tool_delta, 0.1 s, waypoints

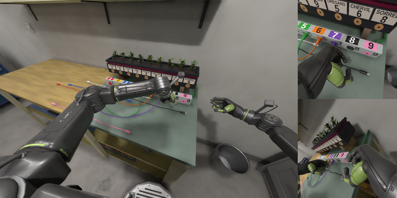R 338 395 381, -96 21 16, 17 1 99, 8, tips 17 30 106, 18 64 107, 6 44 74, -10 40 66, -22 39 60. L 151 428 428, 56 82 -11, 26 -30 -92, 9, tips 18 -30 106, 18 -64 108, 7 -44 74, -10 -41 66, -21 -39 60. Base. Camera 505, 0 68 74, 100 0 0

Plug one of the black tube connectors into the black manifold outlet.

R501500501500499500501t500499500i500500500m500500500r500501500l501500500 L515514513495491525499t500500500i500500501m500500500r500500499l500500500 B500500500
